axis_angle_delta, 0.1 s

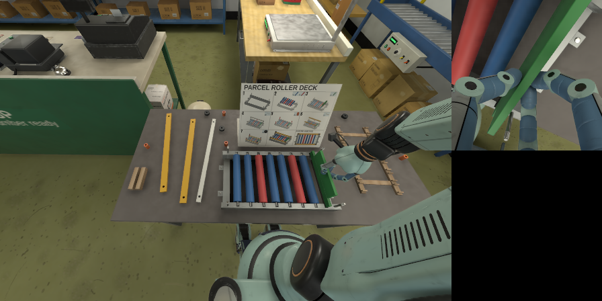R 258 -170 117, 1 9 -100, 0 -100 -9, 9, tips 0 -14 147, 9 7 145, -8 7 145. Base. Head 1 60. Camera 40 211 645, 50 1 -87, 2 -100 0

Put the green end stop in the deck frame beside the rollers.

position: 0.0 0.0 -1.2; rotation: 1.00 0.02 0.00 0.5; gripper: 0.0; thumb: 0.0 0.7 -0.3; index: -0.3 -0.4 -0.2; middle: 0.3 -0.4 -0.2
head: -0.2 0.0
